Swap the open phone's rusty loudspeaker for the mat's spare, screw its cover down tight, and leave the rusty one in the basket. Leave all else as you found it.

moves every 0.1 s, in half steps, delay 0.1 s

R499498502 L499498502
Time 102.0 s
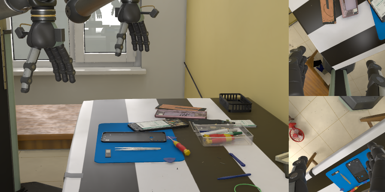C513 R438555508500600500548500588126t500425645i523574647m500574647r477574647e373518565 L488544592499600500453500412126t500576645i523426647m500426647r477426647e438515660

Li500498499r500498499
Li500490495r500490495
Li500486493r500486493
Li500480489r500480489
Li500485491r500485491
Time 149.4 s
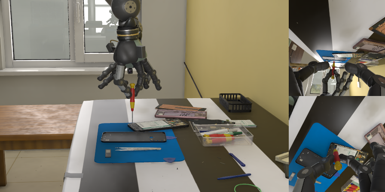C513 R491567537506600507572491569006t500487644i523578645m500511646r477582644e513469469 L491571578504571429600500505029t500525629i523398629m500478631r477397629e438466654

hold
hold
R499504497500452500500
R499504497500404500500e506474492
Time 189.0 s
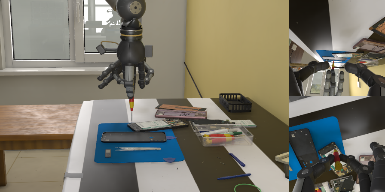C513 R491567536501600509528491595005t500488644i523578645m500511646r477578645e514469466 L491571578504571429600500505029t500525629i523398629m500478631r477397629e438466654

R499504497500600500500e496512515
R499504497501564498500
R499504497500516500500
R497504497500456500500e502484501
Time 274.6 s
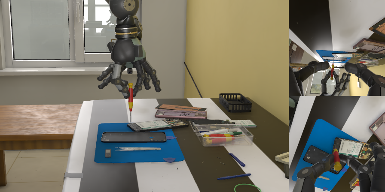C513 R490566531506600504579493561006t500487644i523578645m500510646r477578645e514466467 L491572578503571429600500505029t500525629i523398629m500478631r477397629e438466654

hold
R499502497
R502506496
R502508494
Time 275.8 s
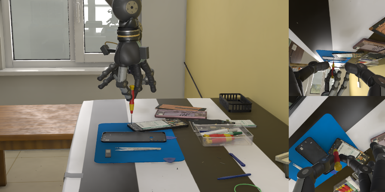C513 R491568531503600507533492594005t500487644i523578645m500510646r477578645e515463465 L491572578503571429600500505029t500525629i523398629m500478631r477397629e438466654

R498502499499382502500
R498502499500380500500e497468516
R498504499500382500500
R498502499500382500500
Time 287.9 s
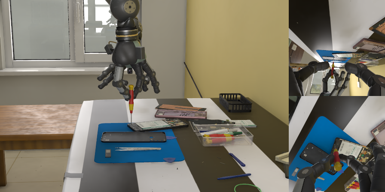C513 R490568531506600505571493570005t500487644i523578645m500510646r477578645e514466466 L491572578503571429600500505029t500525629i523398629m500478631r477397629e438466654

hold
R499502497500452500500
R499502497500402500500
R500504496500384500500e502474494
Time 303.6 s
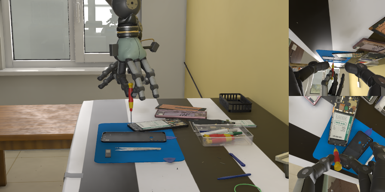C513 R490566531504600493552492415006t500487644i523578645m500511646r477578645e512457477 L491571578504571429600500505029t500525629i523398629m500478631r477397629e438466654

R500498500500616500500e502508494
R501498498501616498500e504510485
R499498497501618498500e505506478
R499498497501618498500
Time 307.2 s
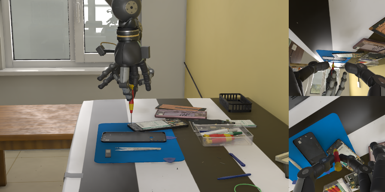C513 R490567530503600508524491597005t500487644i523578645m500511646r477578645e515463464 L491571578504571429600500505029t500525629i523398629m500478631r477397629e438466654

R501504498499386502500
R501504498500386500500e498468521 Le504500500
R501504498500386500500
R498504499498386499500
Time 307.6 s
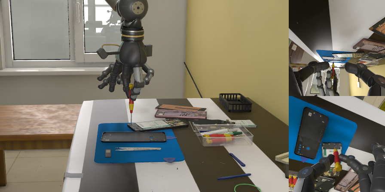C513 R491567531496600508444491582005t500487644i523578645m500511646r477578645e515456466 L491572578503571429600500505029t500525629i523398629m500478631r477397629e438466654

R498504499498386499500e488470543
R498504499499386502500
R498504499499386502500e489480537
R496504498500386500500e493500527
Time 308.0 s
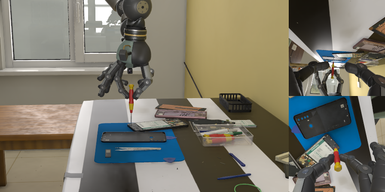C513 R491567531492600502401492512005t500487644i523578645m500511646r477578645e513449473 L491571578504571429600500505029t500525629i523398629m500478631r477397629e438466654

R496504498500386500500e493506525
R496504498498384499500e495512522
R497504497498384499500e494522519
R496504498497386501500e500524511
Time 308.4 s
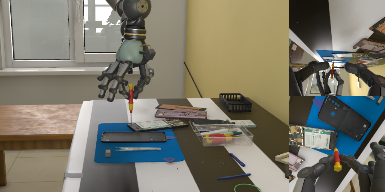C513 R490567531493600496425492434005t500487644i523578645m500511646r477578645e511448478 L491572578503571429600500505029t500525629i523398629m500478631r477397629e438466654

R496504498499386502500e496516514
R496504498500386500500e496508514
R497504497500386500500e498522506
R495504496500386500500e506530496 Le502500501
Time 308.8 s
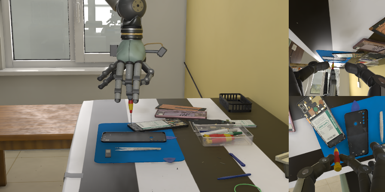C513 R490567531499600492499492400005t500487644i523578645m500511646r477578645e511451481 L491572578503571429600500505029t500525629i523398629m500478631r477397629e438466654

R495502496498394499500e505522493
R497500497498432499500
R497494497500482500500
R498492499502542501500
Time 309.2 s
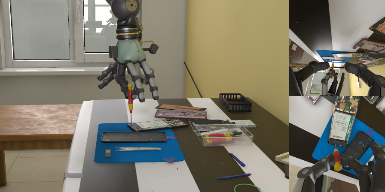C513 R490567531505600493564491423005t500487644i523578645m500511646r477578645e511454480 L491571578503571429600500505029t500525629i523398629m500478631r477397629e438466654

R500490500502588501500
R498494499500606500500
R499498497500612500500
R501500498501614498500e504514485
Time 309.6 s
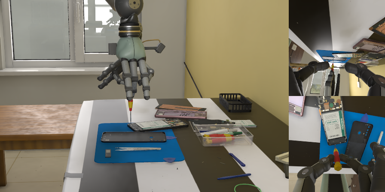C513 R490566531500600492517492402006t500487644i523578645m500511646r477578645e512458477 L491571578503571429600500505029t500525629i523398629m500478631r477397629e438466654

R501498498501612498500
R499496497501610498500e506516476
R499498497500612500500e505504478
R499500497502612501500
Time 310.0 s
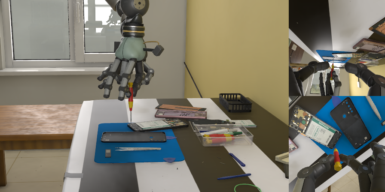C513 R490566531494600494438492422006t500487644i523578645m500511646r477578645e513462472 L491572579504571429600500505029t500525629i523398629m500478631r477397629e438466654

R499500497501612498500
R497500497501612498500e504526471
R499498497501612498500e504502476
R499498497503612499500
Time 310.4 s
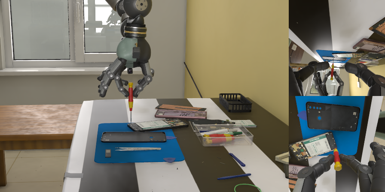C513 R490566531492600500400492494006t500487644i523578645m500511646r477578645e514466465 L491572578503571429600500505029t500525629i523398629m500478631r477397629e438466654

R497498497502610501500e501522472
R497500497500610500500e502514481
R499498497500612500500e501500492
R496498498501612498500
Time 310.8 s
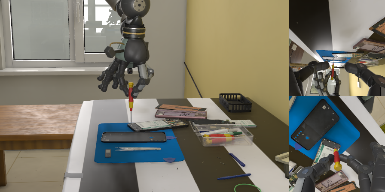C513 R491566530495600507429492570006t500487644i523578645m500511646r477578645e515469460 L491572578503571429600500505029t500525629i523398629m500478631r477397629e438466654

R496498498501612498500e500498504
R497498497500612500500e500494511
R499496497500614500500e499498513
R496498498501610498500e499490522
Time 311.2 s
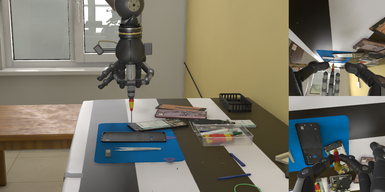C513 R491566530501600508505492600006t500487644i523578645m500511646r477578645e515468461 L491571578504571429600500505029t500525629i523398629m500478631r477397629e438466654

R496500498501604498500
R498498499501568498500
R499498497500524500500
hold
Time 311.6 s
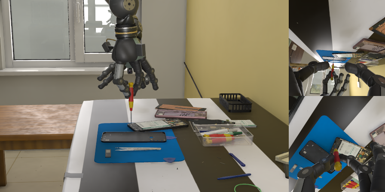C513 R490566531506600505567492573006t500487644i523578645m500511646r477578645e514469465 L491572579504571429600500505029t500525629i523398629m500478631r477397629e438466654

hold
R496504498e500492504
R496510498e500484511
R498510499e501484509
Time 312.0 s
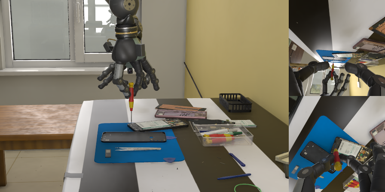C513 R490566530506600505569492572006t500487644i523578645m500511646r477578645e514468465 L491571578504571429600500505029t500525629i523398629m500478631r477397629e438466654

R498508499e499492506
R499504497500502500500e501494503
hold
hold
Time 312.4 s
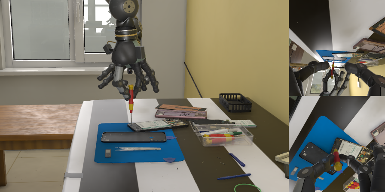C513 R490567531506600505569492572005t500487644i523578645m500511646r477578645e514466467 L491572578503571429600500505029t500525629i523398629m500478631r477397629e438466654

hold
R497498497
R497492497
R498492499
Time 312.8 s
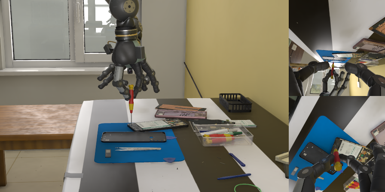C513 R490567530506600505569492572005t500487644i523578645m500511646r477578645e514465467 L491572578504571429600500505029t500525629i523398629m500478631r477397629e438466654

hold
hold
hold
R499500497
R498504499
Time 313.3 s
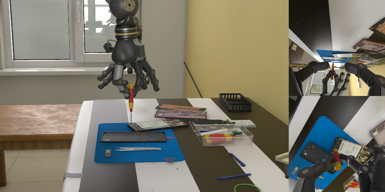C513 R490566530506600505569492572006t500487644i523578645m500511646r477578645e514465467 L491571578504571429600500505029t500525629i523398629m500478631r477397629e438466654

R498506499
R498506499
R499504497
hold
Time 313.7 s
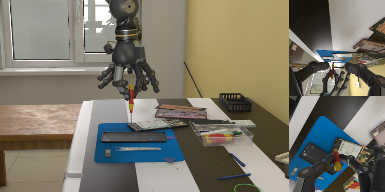C513 R490567531506600505569492572005t500487644i523578645m500511646r477578645e514466467 L491571578504571429600500505029t500525629i523398629m500478631r477397629e438466654

hold
R499504497500456500500
R499504497500412500500e504478491
R500502496500394500500
R502504496500392500500
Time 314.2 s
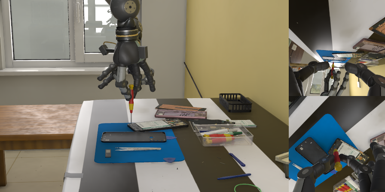C513 R490567531504600507534492594005t500487644i523578645m500511646r477578645e515462465 L491571578504571429600500505029t500525629i523398629m500478631r477397629e438466654

R501504498499392502500e501472503 Le504502500
R501502498499390502500
R501504498500392500500
R499504497500392500500e494468524
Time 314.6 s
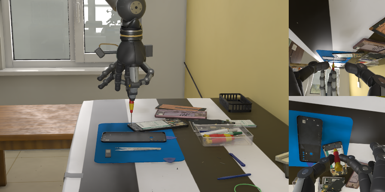C513 R491567531498600508466492594005t500488644i523578645m500511646r477578645e515457466 L491572578503571429600500505029t500525629i523398629m500478631r477397629e438466654

R498504499500392500500
R500504500500400500500
R501504498500438500500
R499502497500476500500
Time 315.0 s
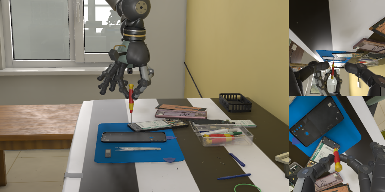C513 R491567531493600505410492543005t500488644i523578645m500511646r477578645e513450471 L491572578504571429600500505029t500525629i523398629m500478631r477397629e438466654

R498494495
R497486497
R498480499
R498480499
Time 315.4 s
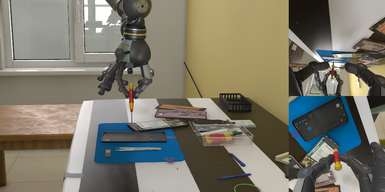C513 R491566531493600504406492533005t500487644i523578645m500511646r477578645e513448471 L491572578503571429600500505029t500525629i523398629m500478631r477397629e438466654

hold
R499496497
hold
hold
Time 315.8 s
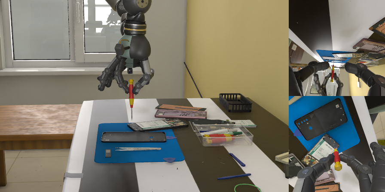C513 R491564531493600504406492533005t500487644i523578645m500511646r477578645e513447471 L491571578504571429600500505029t500525629i523398629m500478631r477397629e438466654

R499502497499490502500
R497504497499482502500
R497504497499478502500
R499504497499476502500e497494512
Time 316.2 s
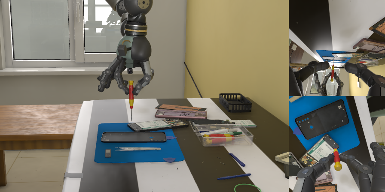C513 R491564531491600503404491525005t500487644i523578645m500511646r477578645e513447471 L491571578504571429600500505029t500525629i523398629m500478631r477397629e438466654

R500504496501476503500
R500504496501480503500
R499502497500488500500
hold
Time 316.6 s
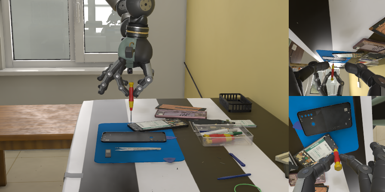C513 R491566530490599502401489508005t500487644i523578645m500511646r477578645e512446473 L491572578503571429600500505029t500525629i523398629m500478631r477397629e439465654

hold
R498504499
R500508500
R501510498
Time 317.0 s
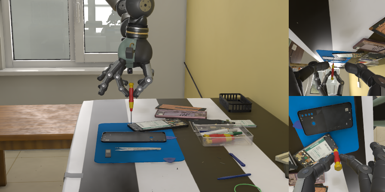C513 R491566530490599502401490508005t500487644i523578645m500511646r477578645e512446473 L491572578503571429600500505029t500525629i523398629m500478631r477397629e439465654

R499508497
hold
R499504497
R499504497
hold
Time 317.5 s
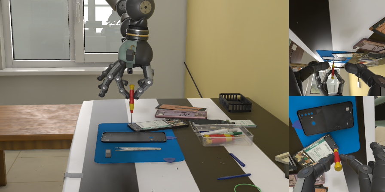C513 R491567530490599502401490508005t500487644i523578645m500511646r477578645e512447473 L491571578504571429600500505029t500525629i523398629m500478631r477397629e439465654

R497504497500506500500
R497504497500542500500
R496504494500582500500e509528469
R496504494502602501500
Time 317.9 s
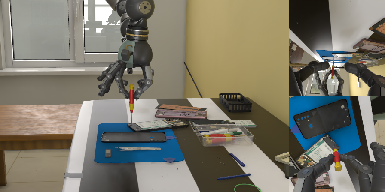C513 R491567531490599504405490529005t500488644i523578645m500511646r477578645e513449472 L491572579503571429600500505029t500525629i523398629m500478631r477397629e439465654

R496504494503606499500
R495506496500606500500e507536475
R494506498500604500500
R494506498500606500500
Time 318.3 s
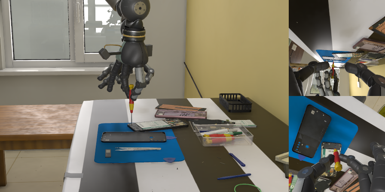C513 R491567530496599510453489587005t500488644i523578645m500511646r477578645e515455464 L491571578504571429600500505029t500525629i523398629m500478631r477397629e438466654

R493504495500606500500e500532496
R495504496501604498500e497528507
R494506499501604498500
R494506499501606498500
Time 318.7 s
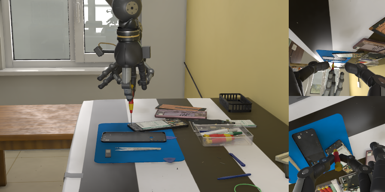C513 R490567530504599510528489595005t500488644i523578645m500511646r477578645e515462463 L491571578503571429600500505029t500525629i523398629m500478631r477397629e438466654

R496504498500598500500e494528519
R498504499500562500500
R499506497500516500500
R500504496500456500500
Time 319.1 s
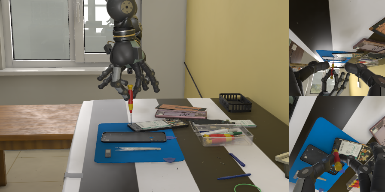C513 R490567530508599507575489566005t500488644i523578645m500511646r477578645e514467466 L491572579504571429600500505029t500525629i523398629m500478631r477397629e438466654

R501504494500410500500e505478483
R501506494500392500500
R502506494500386500500
R503504497499384502500e502472496
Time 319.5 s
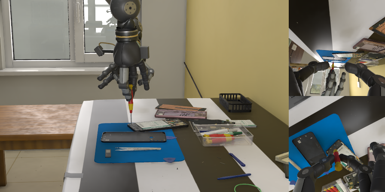C513 R490567530503599511520489597005t500488644i523578645m500511646r477578645e515463463 L491571578504571429600500505029t500525629i523398629m500478631r477397629e438466654

R503504497497384501500
R501506498498384499500e498468519
R501506498500386500500
R503504499499386502500e491470535
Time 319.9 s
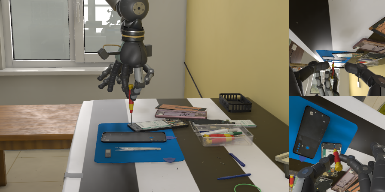C513 R491567530495599509439490579005t500488644i523578645m500511646r477578645e515456464 L491571578504571429600500505029t500525629i523398629m500478631r477397629e438466654

R501504498499384502500
R500504500499386502500e484466552
R500504500500386500500e487476546
R500504500498386499500e493506532
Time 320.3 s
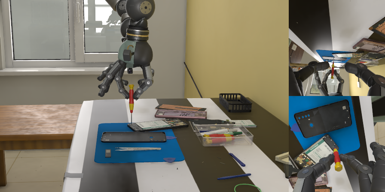C513 R491567531489599502401489506005t500488644i523578645m500511646r477578645e513448472 L491571578504571429600500505029t500525629i523398629m500478631r477397629e438466654

R498504499498386499500e493526525
R496504500499386502500e494522524
R496504500499384502500e494518524
R496504500498384499500e493516525
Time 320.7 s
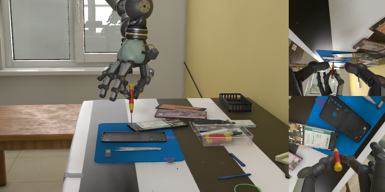C513 R491567531492599493430489429005t500488644i523578645m500511646r477578645e511450478 L491571578504571429600500505029t500525629i523398629m500478631r477397629e438466654

R496504500498384499500e496518520
R494504499500384500500e496516514
R494504498500386500500e499516506
R495504496500386500500e500524500
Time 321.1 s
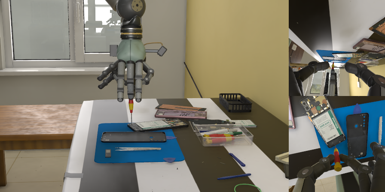C513 R490567531500599490508490401005t500488644i523578645m500511646r477578645e510452482 L491572578503571429600500505029t500525629i523398629m500478631r477397629e439466654

R495504496498392499500e503520497
R497504497498432499500
R496502498500474500500
R499494497
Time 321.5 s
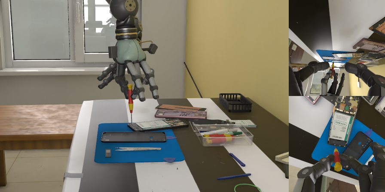C513 R490567531507599491563489423005t500488644i523578645m500511646r477578645e510455482 L491571578504571429600500505029t500525629i523398629m500478631r477397629e439465654

R499486497
R499480497
R496482498
R496488498
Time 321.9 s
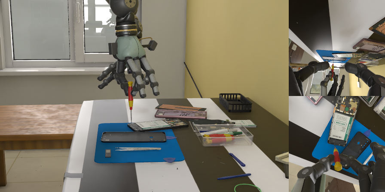C513 R490565531507599492564489424005t500487644i523578645m500511646r477578645e511453481 L491572578503571429600500505029t500525629i523398629m500478631r477397629e439465654

hold
hold
R499500497
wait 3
R511498505500542500500
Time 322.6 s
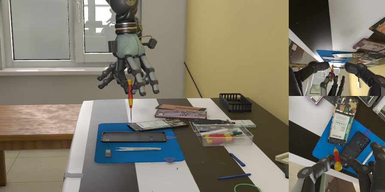C513 R490564531507599492564489424005t500487644i523578645m500511646r477578645e511452481 L491571578504571429600500505029t500525629i523398629m500478631r477397629e439465654

R526496511502584501500
R538498514502600501500
R544500514502600501500e502510494 Le504500500
R549502519503600499500e503506499
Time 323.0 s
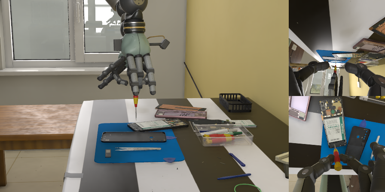C513 R495564533501599490520490403005t500487644i523578645m500511646r477578645e511456479 L491571578504571429600500505029t500525629i523398629m500478631r477397629e439465654

R550502519503598499500
R547504518503600499500
R544506514501600498500e500512500
R537508511501598498500
